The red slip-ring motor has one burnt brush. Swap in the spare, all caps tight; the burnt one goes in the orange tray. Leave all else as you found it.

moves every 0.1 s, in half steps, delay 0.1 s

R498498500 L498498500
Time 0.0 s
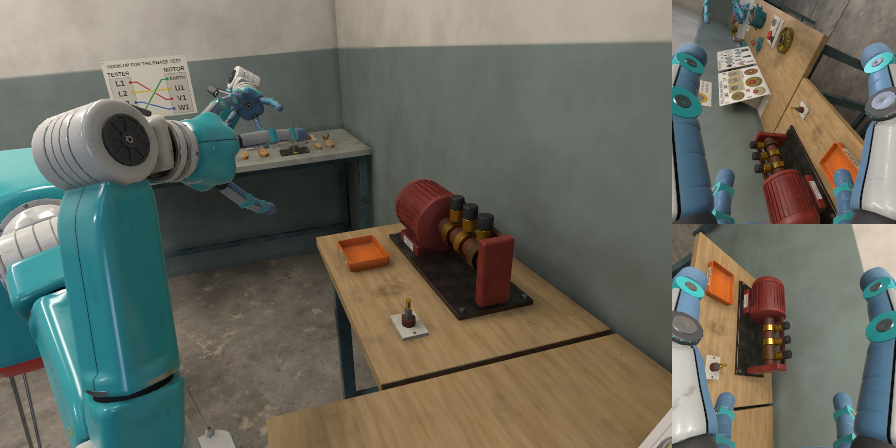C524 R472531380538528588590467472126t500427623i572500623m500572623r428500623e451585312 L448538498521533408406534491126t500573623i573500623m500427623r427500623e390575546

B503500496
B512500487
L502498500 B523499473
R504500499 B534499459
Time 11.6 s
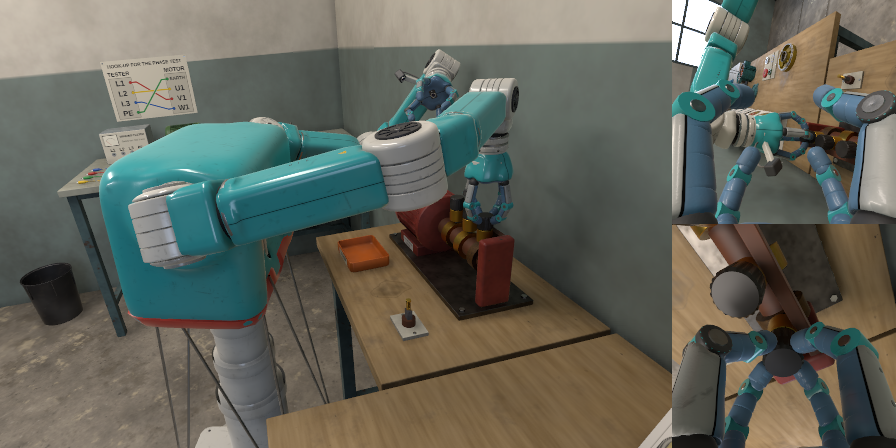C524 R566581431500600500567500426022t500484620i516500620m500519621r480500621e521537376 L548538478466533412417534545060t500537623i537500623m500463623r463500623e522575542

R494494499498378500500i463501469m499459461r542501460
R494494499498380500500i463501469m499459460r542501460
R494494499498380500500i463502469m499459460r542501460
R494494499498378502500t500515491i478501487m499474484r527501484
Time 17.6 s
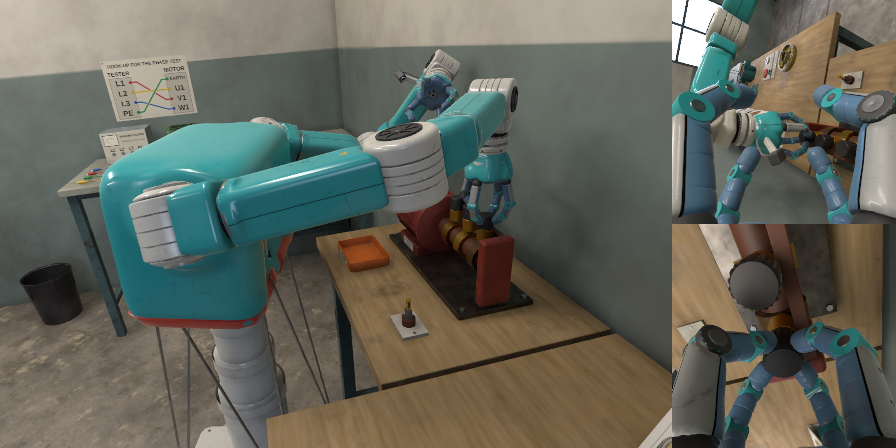C524 R566581431501600500582500442022t500484620i516500621m500519621r480500621e521537375 L548538478466533412417534545060t500537623i537500623m500463623r463500623e522575542

R495494495498378502500
R495494495498378502500i461501464r540501465
R497494495498378500500t500515492i477501486m500475486r525501486
R497494495498378500500t500499500i499500500m500499500r501500500
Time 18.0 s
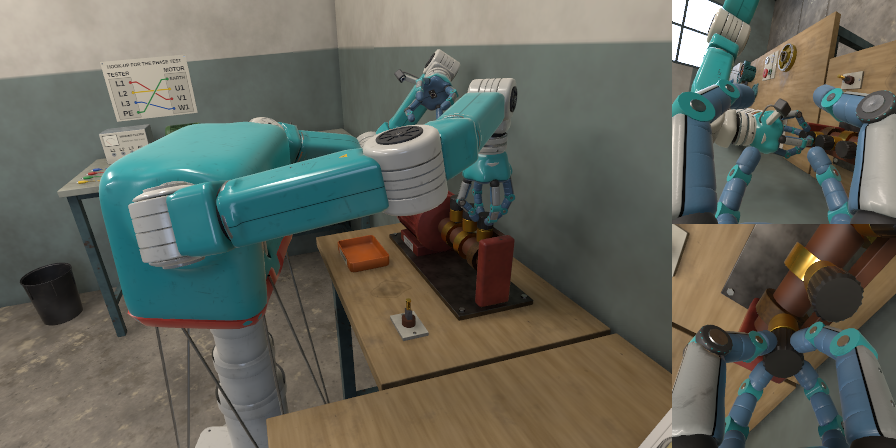C524 R566581431500600500596500527022t500483620i516500621m500519621r480500621e521538375 L548538478466533412417534545060t500537623i537500623m500463623r463500623e522575542

R499496496498404500500t500499500i501500500m500501500r499500500
R498496498500450500500t500498500i502500500m500502500r498500500
R498494498500512500500m500501499
R498490498500572500500
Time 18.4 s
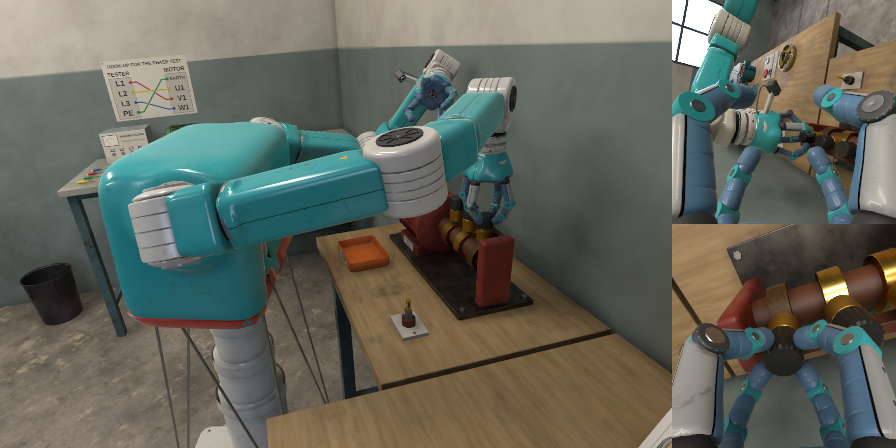C524 R566581430500600500584500554029t500481621i520500622m500523622r478500622e521538374 L548538478466533412417534545060t500537623i537500623m500463623r463500623e522575542

R498490500500608500500i499500499r501500499
R498490502502620500500
R498494500502620498500m500499500r501500500
R498496498502620498500i498500499
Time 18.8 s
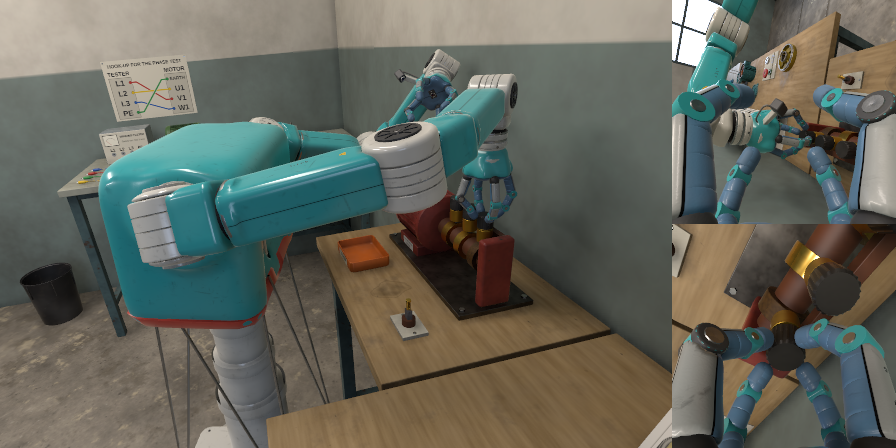C524 R566579430500600500598500481028t500481621i520500622m500522622r479500621e520537375 L548538478466533412417534545060t500537623i537500623m500463623r463500623e522575542

R498496500502620500500
R498498500500622500500i497500499
R498498500500622500500
R498496500502622498500
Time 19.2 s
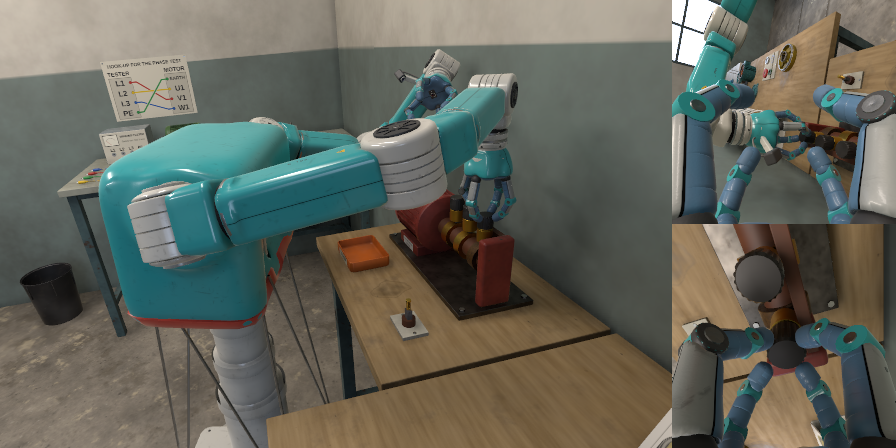C524 R566579431500600500547500412028t500481621i520500622m500522622r479500621e520536375 L548538478466533412417534545060t500537623i537500623m500463623r463500623e522575542

R498496498502622498500i496500499
R496498497500620500500i496500498
R498498500500622500500
R498498500500622498500t500501499i495500498
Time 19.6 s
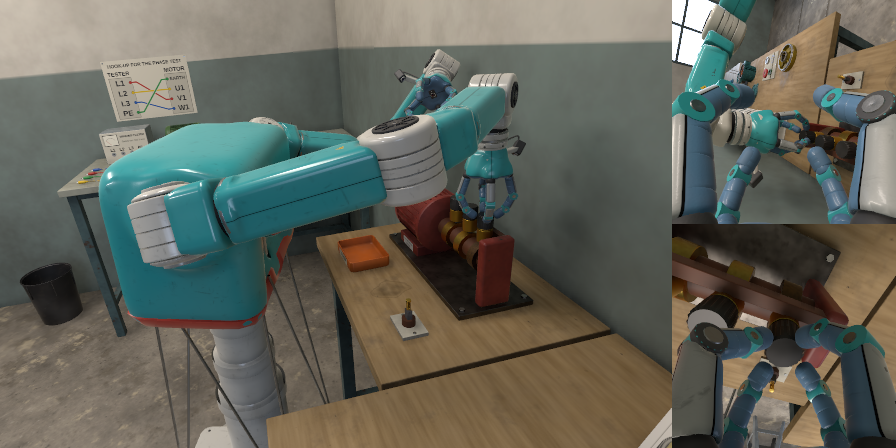C524 R566579430500600500461500408028t500480621i520500621m500522622r479500621e520535375 L548538478466533412417534545060t500537623i537500623m500463623r463500623e522575542

R496498499502622498500
R496496499502620498500
R496496501502620500500t500502499
R496496501502622500500
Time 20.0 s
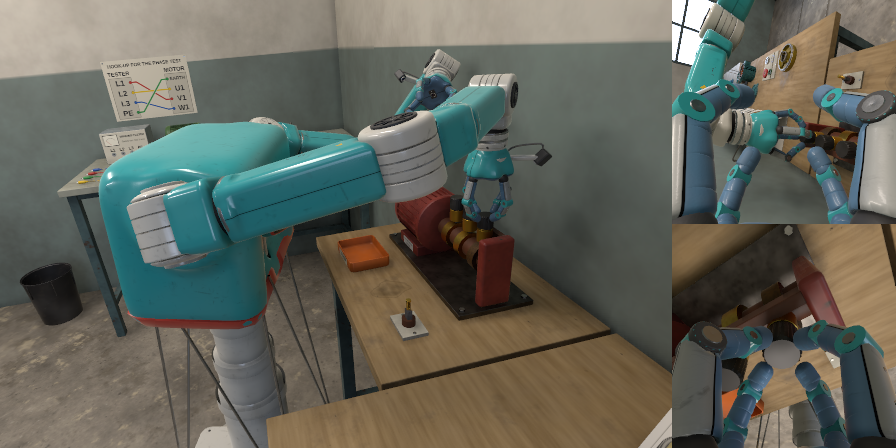C524 R566579430500600500404500473029t500480621i519500621m500522622r479500621e520533375 L548538478466533412417534545060t500537623i537500623m500463623r463500623e522575542

R498498500502622500500
R498498500500620498500t500503499
R498496502500620498500
R498496502502620500500i498500500
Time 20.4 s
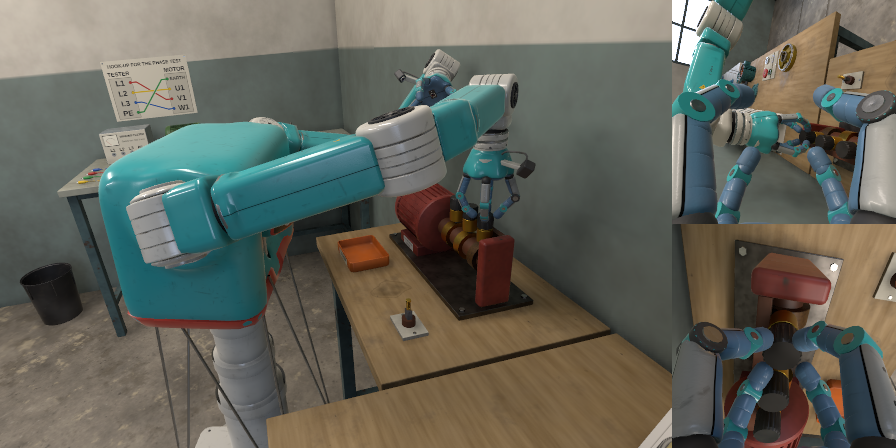C524 R566579430500600500418500558028t500481620i518500621m500522622r478500622e519531375 L548538478466533412417534545060t500537623i537500623m500463623r463500623e522575542

R498498502502622500500e494484501
R498500500502622498500
R498502502500622498500t500494503i504500502m500498501r497500501
R498506502502620500500i505500502
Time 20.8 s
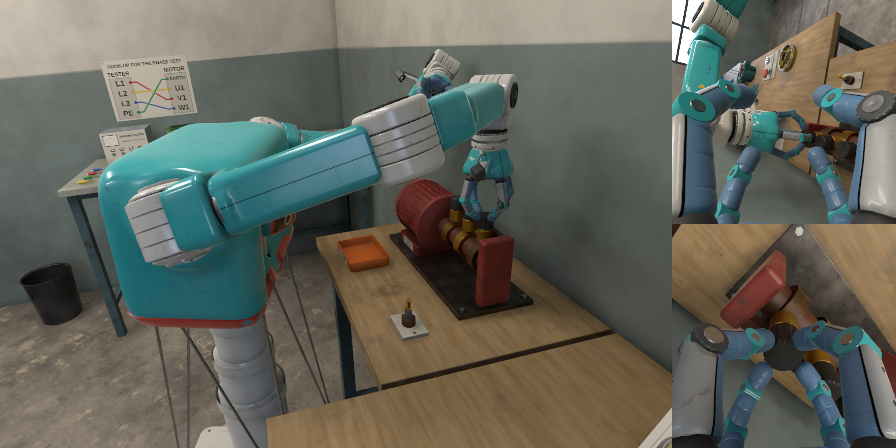C524 R566580430500600500495500600028t500481620i518500622m500522622r478500622e519528375 L548538478466533412417534545060t500537623i537500623m500463623r463500623e522575542

R498504500502594500500
R498500498500548500500i501500500m500501500
Rt500514494i479500490m500480490r520500491
Rt500528484i462500473m500463473r537500475
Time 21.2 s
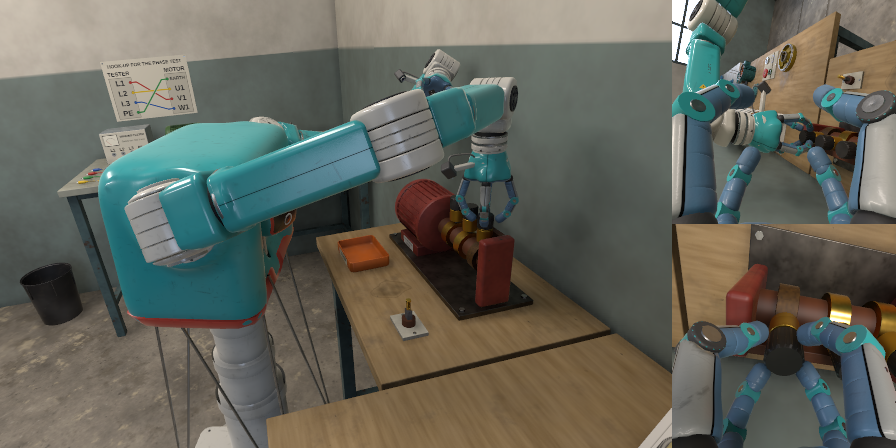C524 R566581430500600500537500593029t500479622i518500622m500521622r479500622e518528376 L548538478466533412417534545060t500537623i537500623m500463623r463500623e522575542

Rt500533475i458500459m500456458r543500461
Rt500529478i460500461m500458460r541500463
R498496498500472500500
R498494498500426500500t500527479
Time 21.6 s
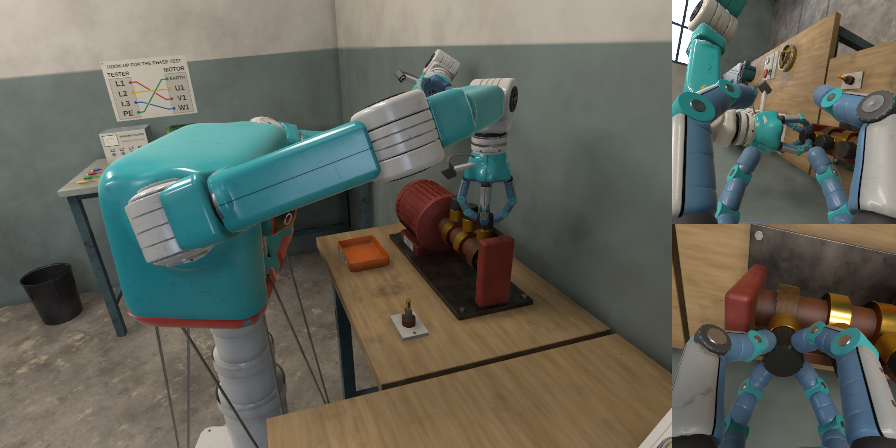C524 R566581430500600500529500596022t500483620i516500621m500519621r481500621e518528376 L548538478466533412417534545060t500537623i537500623m500463623r463500623e522575542

R498494500498392500500
R498496500498380500500
R498494500498378500500
R498494502498378500500
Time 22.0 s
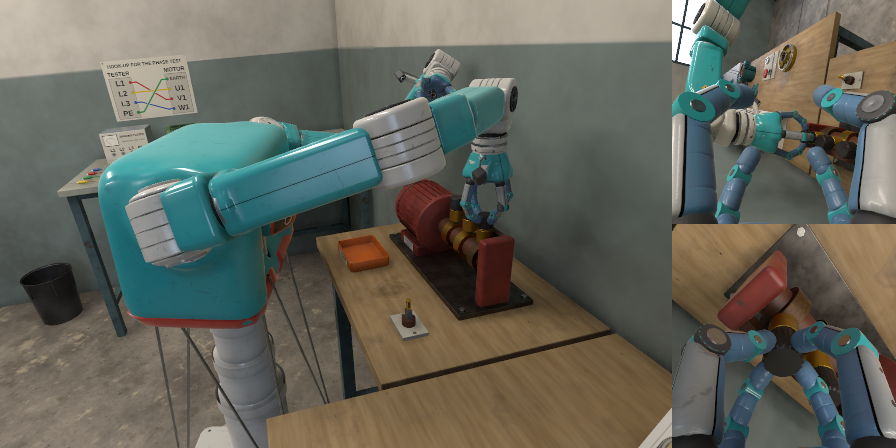C524 R566581430500600500440500580022t500483620i516500621m500519621r481500621e519530375 L548538478466533412417534545060t500537623i537500623m500463623r463500623e522575542

R498496502498380500500
R496496501498378502500
R496494501498378502500
R496496501498378500500
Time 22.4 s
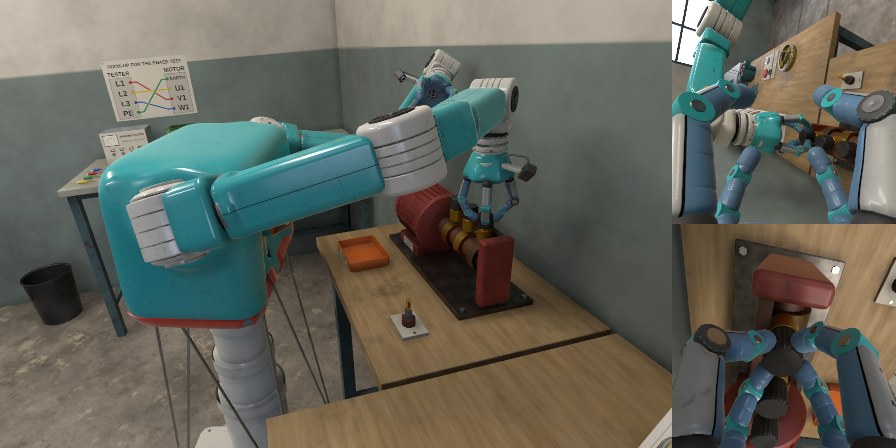C524 R566581430500600500401500514022t500483620i516500621m500518621r481500621e520532375 L548538478466533412417534545060t500537623i537500623m500463623r463500623e522575542

R494496501500380500500
R494496501498378502500
R494496501498378502500
R494494501498378500500
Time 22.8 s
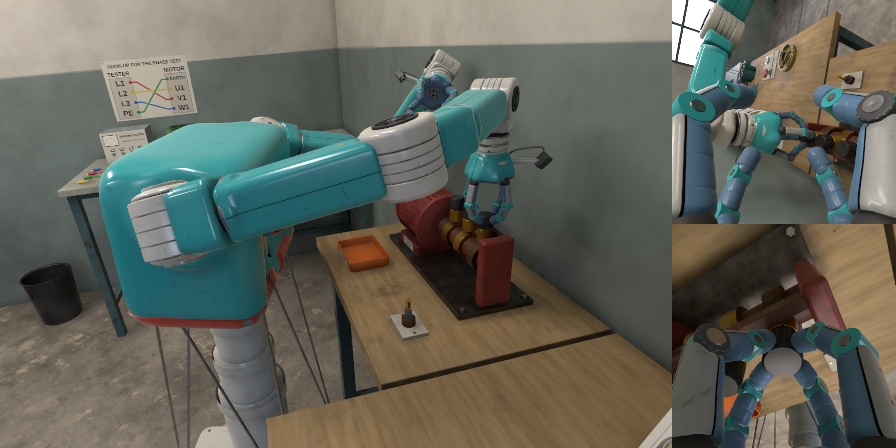C524 R567581430500600500427500432022t500483620i516500621m500518621r481500621e520534375 L548538478466533412417534545060t500537623i537500623m500463623r463500623e522575542

R492496501498380500500
R492496501498378502500
R492496499498378502500
R492496499498378502500
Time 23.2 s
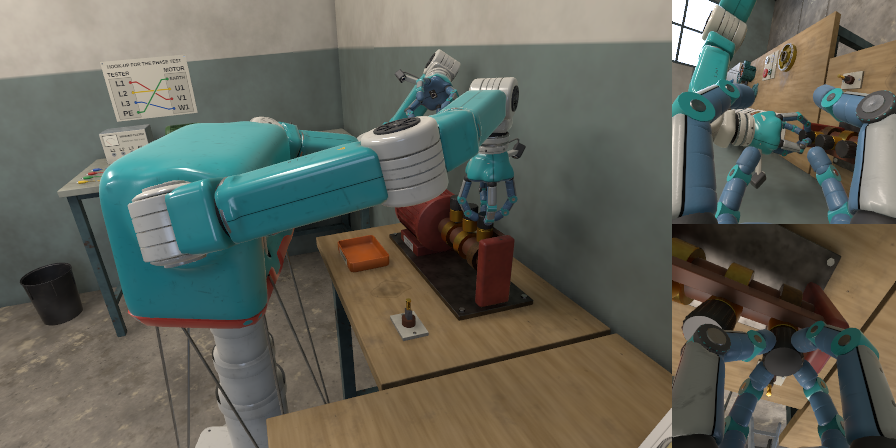C524 R567581430500600500507500400022t500483620i517500621m500518621r481500620e520536375 L548538478466533412417534545060t500537623i537500623m500463623r463500623e522575542

R492496499498378502500
R492496497498378502500
R492496497500378500500
R494496497498380500500
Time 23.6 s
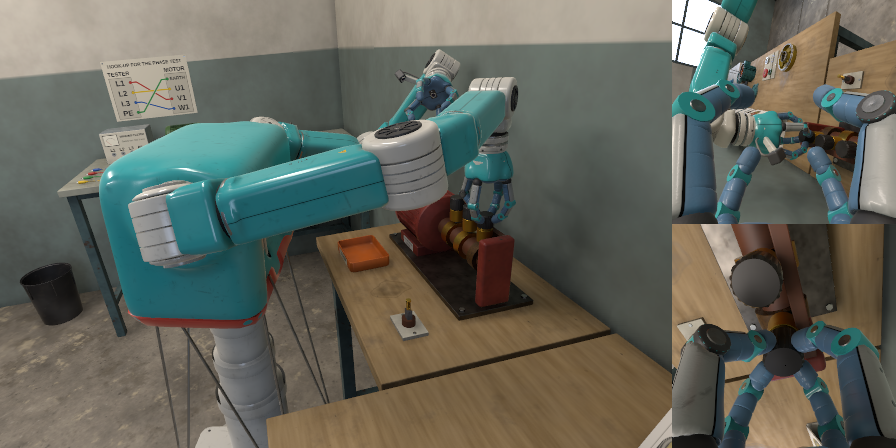C524 R566581431500600500582500443022t500483620i517500621m500518621r481500620e520537375 L548538478466533412417534545060t500537623i537500623m500463623r463500623e522575542

R494496497498380502500
R494496497498378502500
R494496497498378502500t500515491i475501484m500474484r525501485
R496496497498378500500t500499500i499500500m500499500r501500500
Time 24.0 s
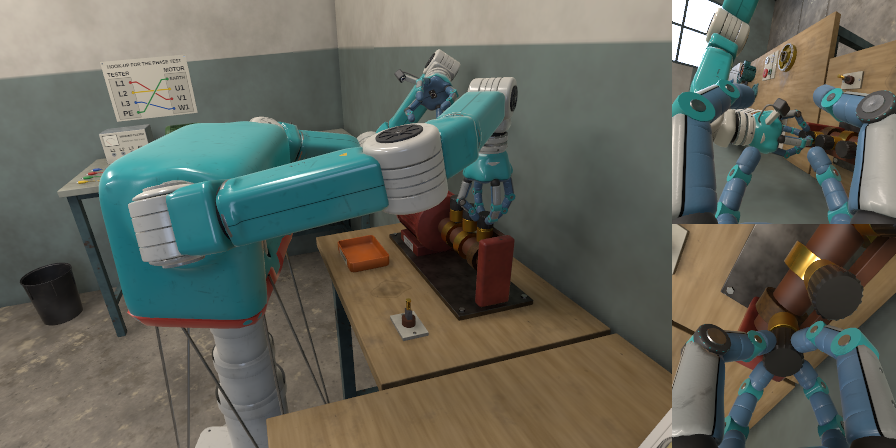C524 R566581431500600500592500539023t500483620i517500621m500519622r480500621e521538375 L548538478466533412417534545060t500537623i537500623m500463623r463500623e522575542

R496496497498406500500t500498500i501500500m500501500r499500500
R496496497500454500500i501500500m500501500r499500500
R498496498500514502500
R498490500500572500500
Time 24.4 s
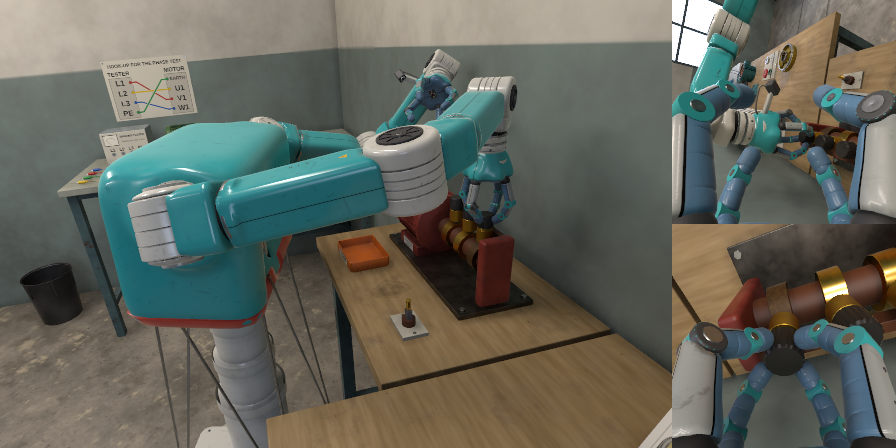C524 R566580430500600500580500560028t500481620i520500622m500522623r478500621e521538375 L548538478466533412417534545060t500537623i537500623m500463623r463500623e522575542

R498488500500606498500
R498490500500618498500m500498499
R498494500502620500500t500501500
R498496500502620500500i498500499m500497499
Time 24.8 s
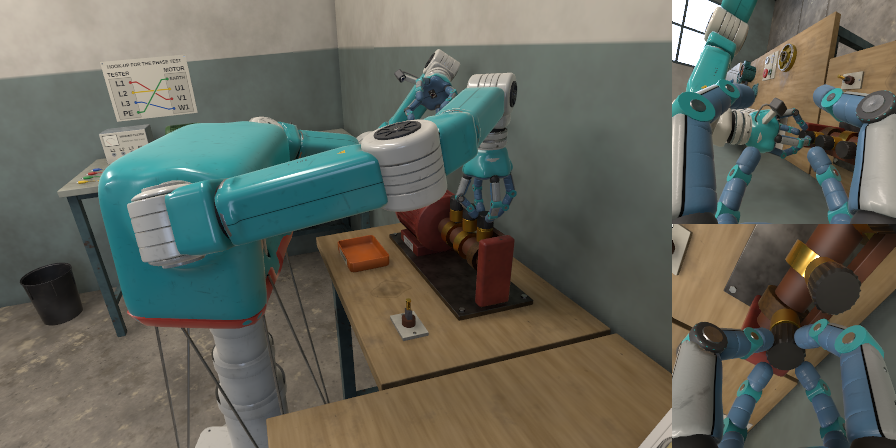C524 R566579430500600500598500482027t500481620i520500622m500522622r479500621e520536375 L548538478466533412417534545060t500537623i537500623m500463623r463500623e522575542

R498498498502620498500m500497499
R498500498500618498500
R498502500500618500500t500499503i503500501m500502501r501500502
R498506500502620500500t500494503m500503501
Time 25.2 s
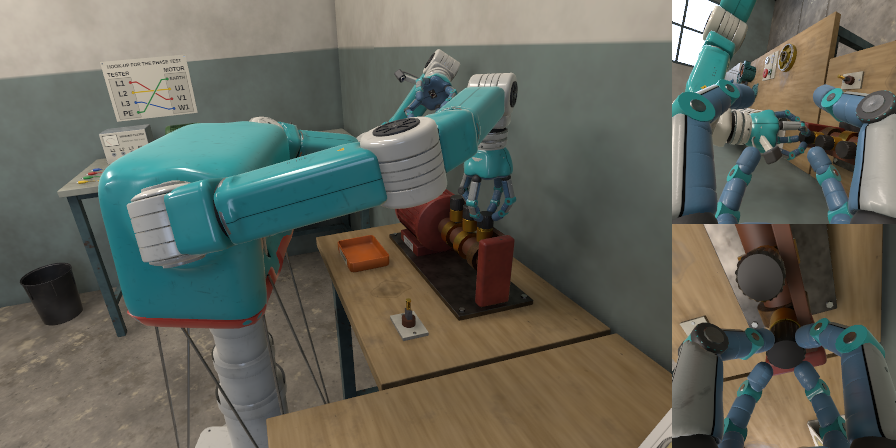C524 R566579430500600500550500413027t500481621i521500622m500521622r479500622e520535375 L548538478466533412417534545060t500537623i537500623m500463623r463500623e522575542

R498506500502594498500r502500501
R498502500500546498500t500499500m500500501r499500500
R498498502500486500500t500516493i480500491m500479490r520500490
R498496502500428502500t500529483i464500475m500462474r536500474
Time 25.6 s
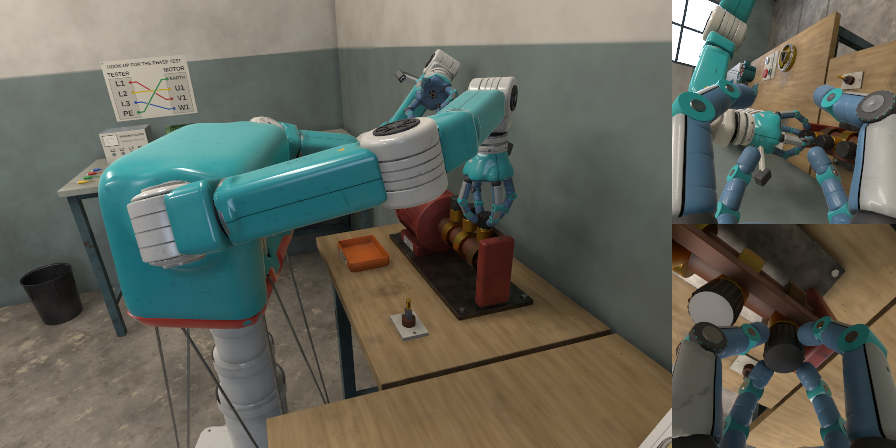C524 R566581430500600500516500401026t500480622i521500622m500520622r481500622e520536375 L548538478466533412417534545060t500537623i537500623m500463623r463500623e522575542

R498496500498394502500t500499501i500500501m500500501r500500501
R498494500498382500500t500512494i480500490m500481490r518500490
R498496502500380500500t500524484i465500474m500466474r534500474
R496498501500380500500t500530478i458500463m500459463r540500463
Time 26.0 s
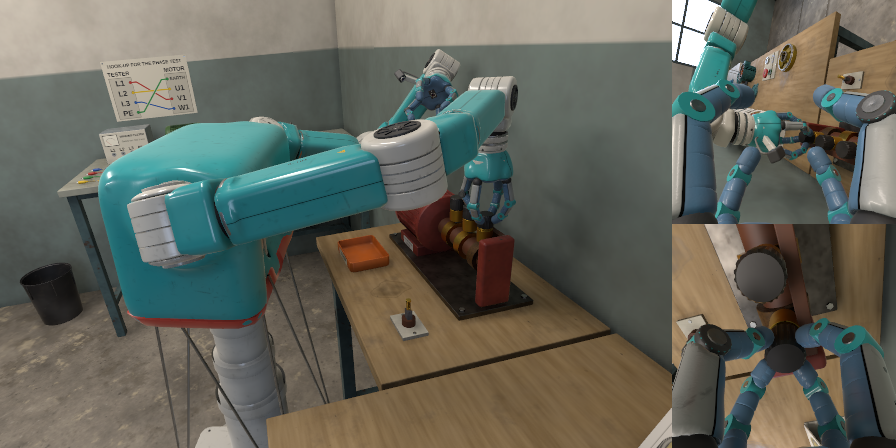C524 R566581430500600500589500454023t500482621i520500622m500518622r483500621e520537375 L548538478466533412417534545060t500537623i537500623m500463623r463500623e522575542

R496496501498380500500t500528480i460500467m500461467r538500467
R495494503498382502500t500527481m500462468r537500468
R495494503498380502500t500526482i461500468r536500469
R495494503500380502500m500462469
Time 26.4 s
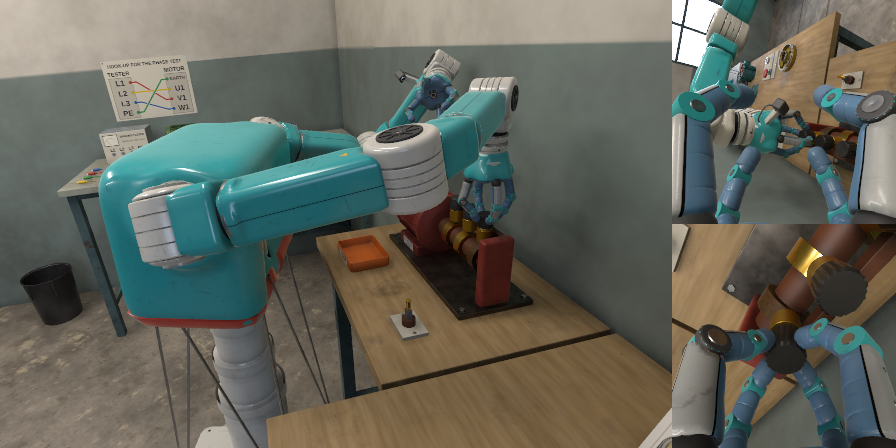C524 R566581430500600500596500528022t500482621i520500622m500518621r484500621e521538375 L548538478466533412417534545060t500537623i537500623m500463623r463500623e522575542

R493494503500406500500
R493490503500454500500i462500469
R493488503498486500500
R493484503
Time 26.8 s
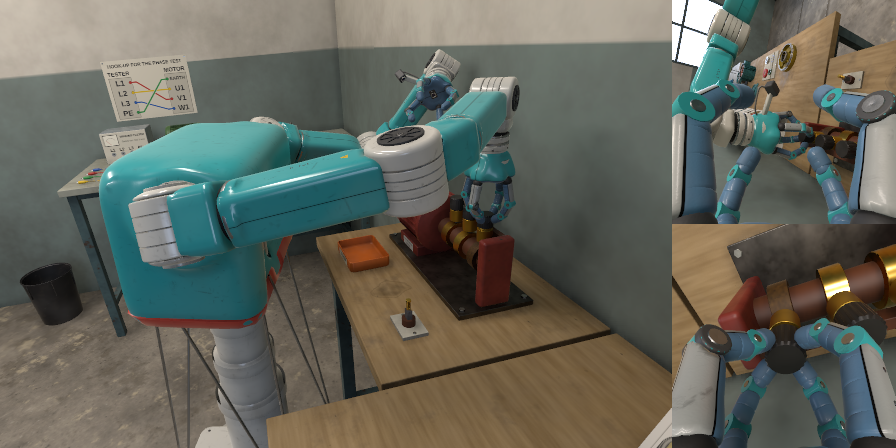C524 R567581430500600500575500566022t500482621i520500622m500518622r484500621e521538375 L548538478466533412417534545060t500537623i537500623m500463623r463500623e522575542

R491482503m500463469
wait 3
R492490501
R492494501
R493496503
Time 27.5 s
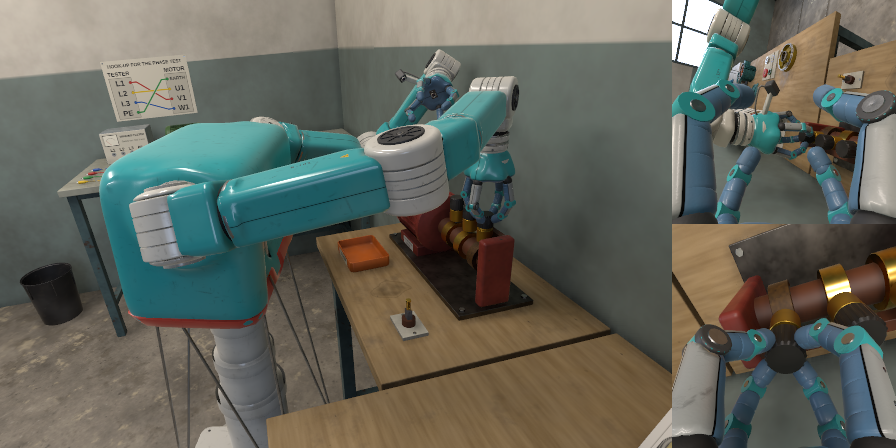C524 R566581430500600500575500566022t500482621i520500622m500518621r484500621e521538375 L548538478466533412417534545060t500537623i537500623m500463623r463500623e522575542

hold
hold
hold
R498496500500500500500
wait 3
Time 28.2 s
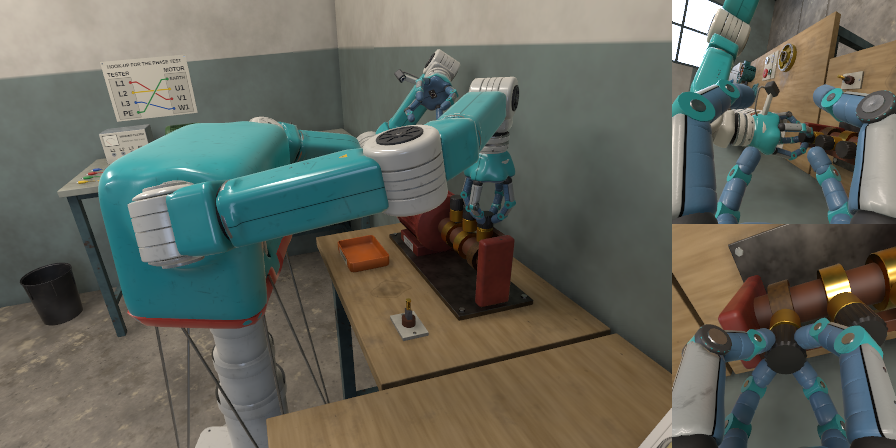C524 R567581430500600500575500566024t500481621i520500622m500518622r483500622e521538375 L548538478466533412417534545060t500537623i537500623m500463623r463500623e522575542

Rt500517491i473500484m501474484r525500484
Rt500503499i495500498m500495498r505500498
Rt500499500i501500500m500501500r499500500
Rt500498500i502500500m500502500r498500500
Rt500498500i502500500m500502500r498500500
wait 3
Ri499500500
hold
R496496501500520500500i499500500m500501500r498500500
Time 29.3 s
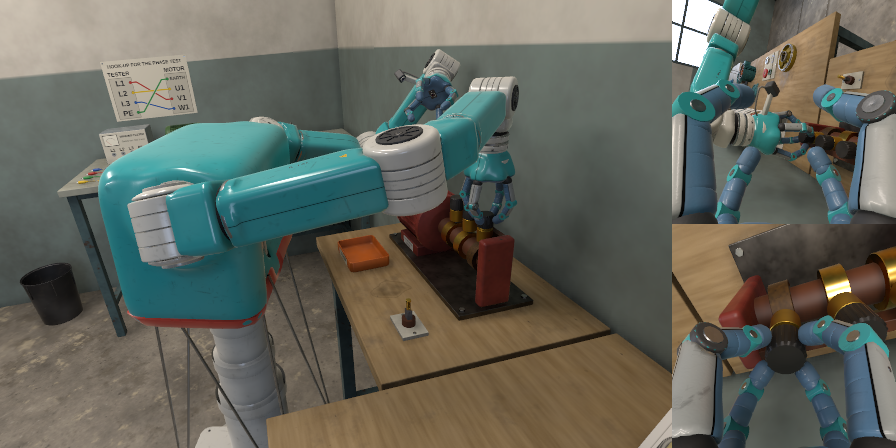C524 R566581430500600500575500566029t500479622i523500622m500521622r480500622e521538375 L548538478466533412417534545060t500537623i537500623m500463623r463500623e522575542

R494490501502564500500i501500500r497500500
R494486501502602500500i501500500m500501500
R496488499500618498500r499500500
R498494500500620498500
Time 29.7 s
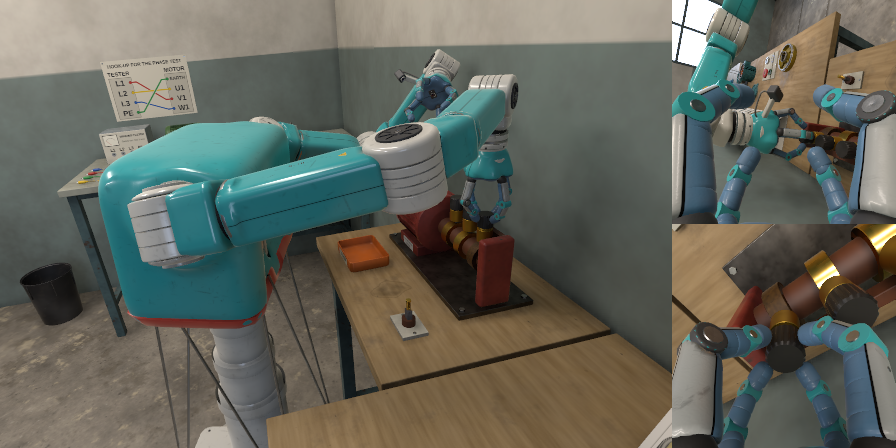C524 R566579430500600500598500519031t500479622i523500622m500523622r478500622e520537375 L548538478466533412417534545060t500537623i537500623m500463623r463500623e522575542

R498496500502620498500
R498496500502620500500t500499500m500501500r499500500
R498496502502620500500t500497501i501500501m500502501r498500501
R498498502502620498500t500497501i502500501r497500501
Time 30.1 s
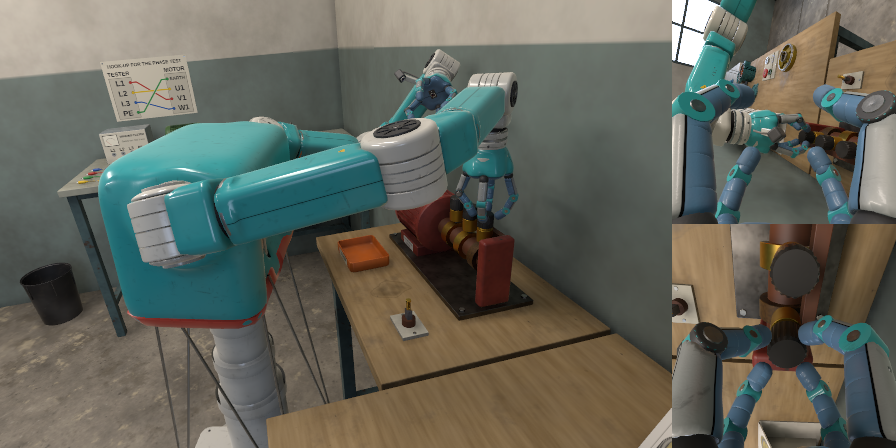C524 R566579430500600500569500428032t500478622i524500622m500523622r477500622e520536375 L548538478466533412417534545060t500537623i537500623m500463623r463500623e522575542

R498498500500620498500t500497501m500502501
R498496500500622500500
R498496502502622498500
R498498500502620498500m500501500
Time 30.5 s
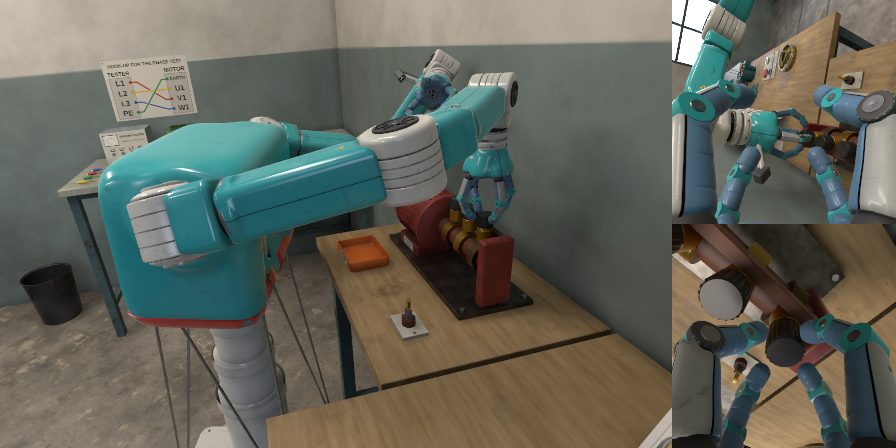C524 R566579430500600500498500400036t500475623i525500623m500525623r475500623e520534375 L548538478466533412417534545060t500537623i537500623m500463623r463500623e522575542

R498498498502620498500
R500496500500620500500
R498496502500620500500
R498496502502620498500
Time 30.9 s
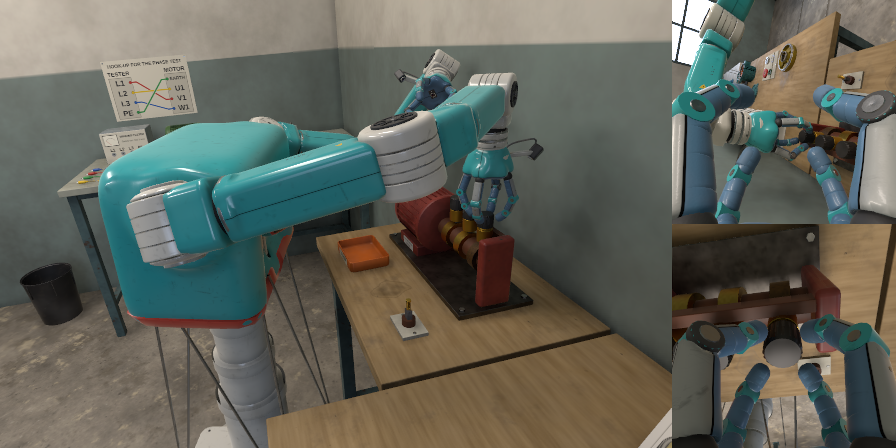C524 R566579430500600500421500438037t500475623i525500623m500526623r475500623e520533375 L548538478466533412417534545060t500537623i537500623m500463623r463500623e522575542

R498496500502620498500
R498496500502622500500
R498498500500622500500
R498498500500620498500
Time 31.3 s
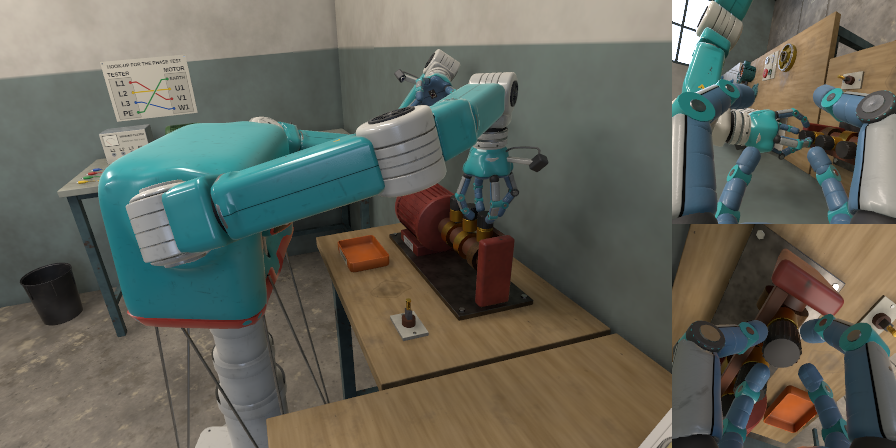C524 R566579430500600500402500522037t500475623i525500623m500526623r475500623e519531375 L548538478466533412417534545060t500537623i537500623m500463623r463500623e522575542

R498496500502620498500
R498496500502620498500
R498500500502620500500
R498502500502620500500t500504500i495500500m500495500r505500500
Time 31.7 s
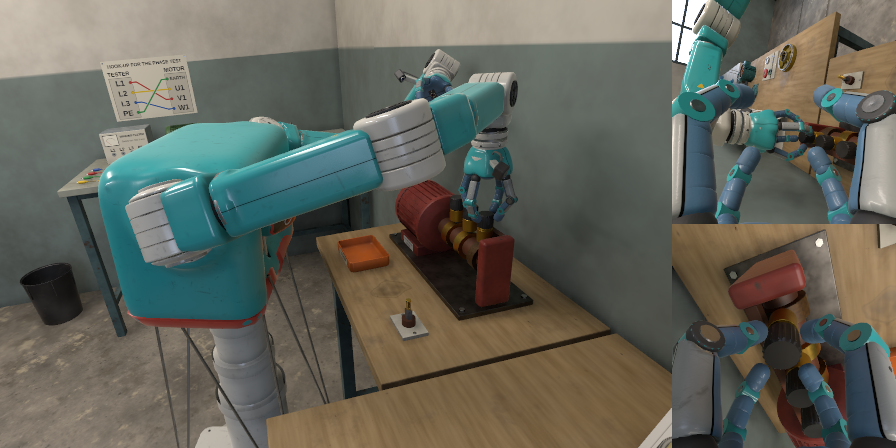C524 R566579430500600500455500589037t500475623i525500623m500526623r475500623e519530375 L548538478466533412417534545060t500537623i537500623m500463623r463500623e522575542

R500504500500620500500
R498504500500602500500t500505500i495500500m500495500e495488503
R498502500500558500500t500504500i495500500m500495500r505500500
R498498500500500500500t500505498i491500496m500491496r509500496
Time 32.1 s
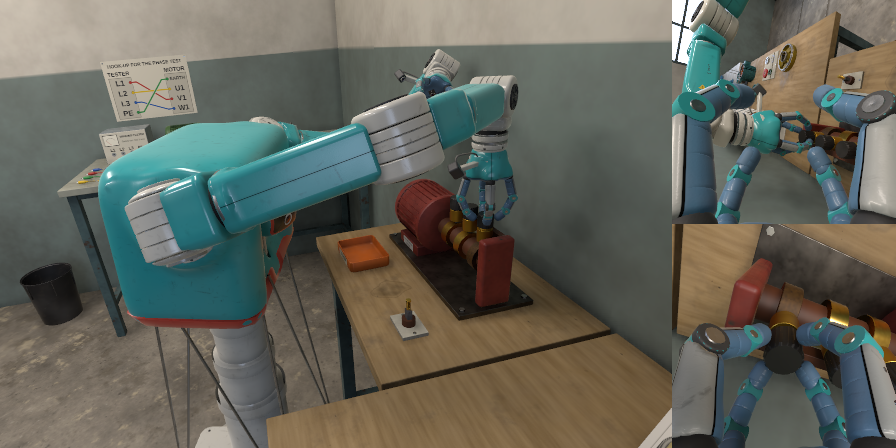C524 R566580430500600500531500595029t500479623i520500623m500522624r478500623e518528376 L548538478466533412417534545060t500537623i537500623m500463623r463500623e522575542

R498496500500438500500t500513493i479500488m500478488r522500488
R498496500500396500500
R498496500500382500500i481500490
R498494502498380500500t500513493i480500488m500477487r523500487
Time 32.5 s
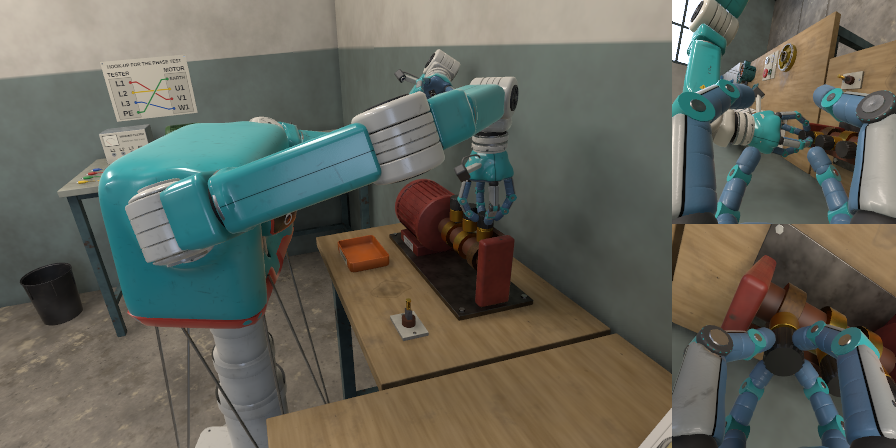C524 R566581430500600500482500598024t500482622i518500622m500520623r480500622e519529375 L548538478466533412417534545060t500537623i537500623m500463623r463500623e522575542

R496494501498380500500i479500488r524500487
R496496501498380500500t500515492i477500486m500475485r526500485
R496496501498380502500t500517490i474500483m500472482r529500482
R496494501498378502500t500519488i471500481m500469480r531500479
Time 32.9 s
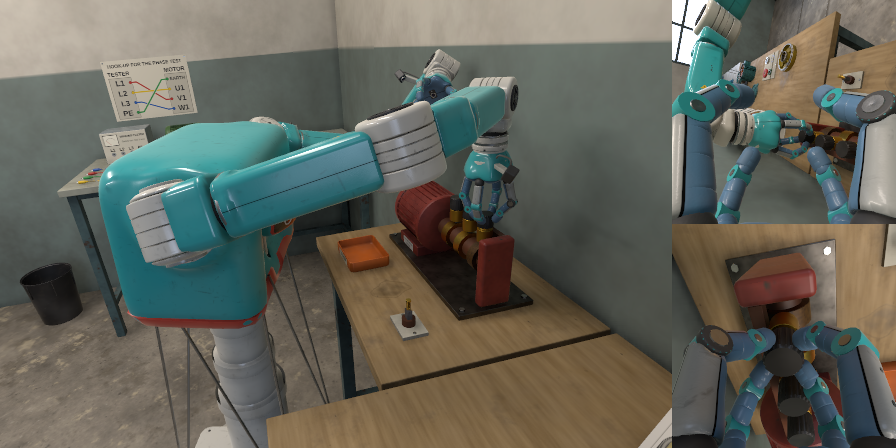C524 R566581430500600500413500548023t500482622i517500622m500519622r480500622e519532375 L548538478466533412417534545060t500537623i537500623m500463623r463500623e522575542

R496494501500378502500t500520487i470500479m500468478r533500477
R494494501500378500500t500521487
R494496501498380500500i469500477m500467476r534500475
R494498501498380502500t500521486i468500476m500466475r535500474
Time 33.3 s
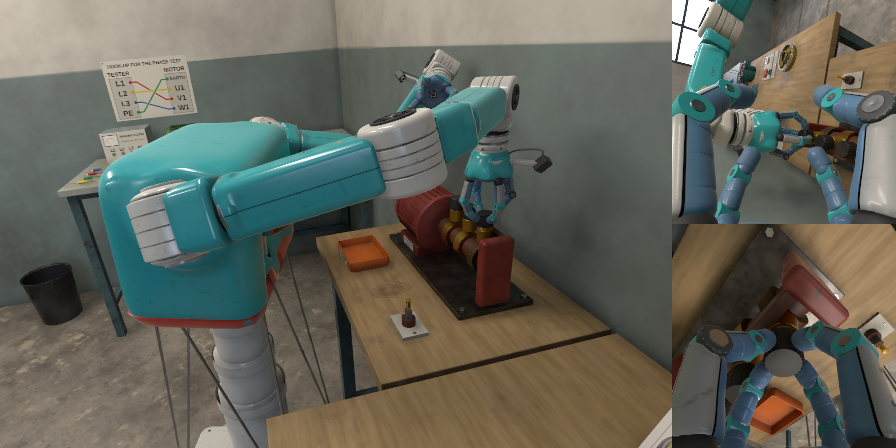C524 R566580430500600500407501462023t500483621i517500621m500519622r481500622e520533375 L548538478466533412417534545060t500537623i537500623m500463623r463500623e522575542

R494498501498380502500
R494498499498380502500t500522486
R494498499498380502500m500465474r536500473
R494498499498380502500t500522485i467500475m500464473r536500472
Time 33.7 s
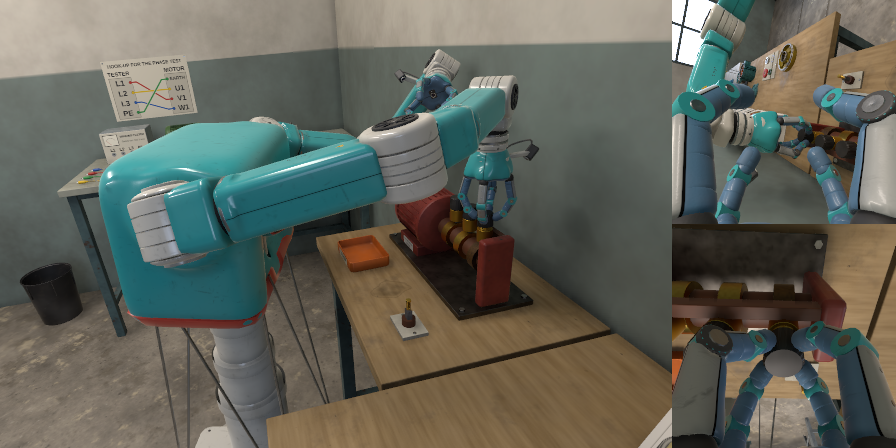C524 R566580430500600500470500404023t500483621i517500621m500519622r481500622e520535375 L548538478466533412417534545060t500537623i537500623m500463623r463500623e522575542

R494498499498378502500
R496498499498378502500
R496498499500380502500t500523485i466500474m499463472r537500471
R496498497500380502500m499463471
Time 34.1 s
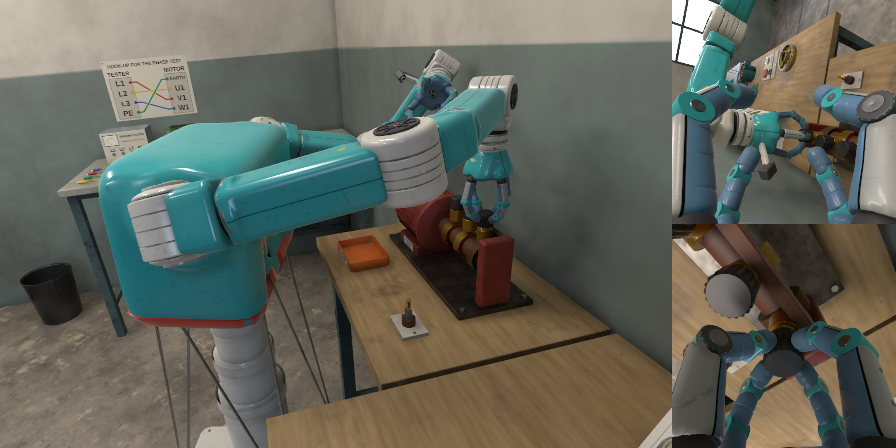C524 R566580431500600500565500424022t500483621i517500621m500519622r481500622e520536375 L548538478466533412417534545060t500537623i537500623m500463623r463500623e522575542

R496498497498380500500m499463471r537500470
R496498499498380500500m499463471
R496496499498380502500
R496498499498380502500
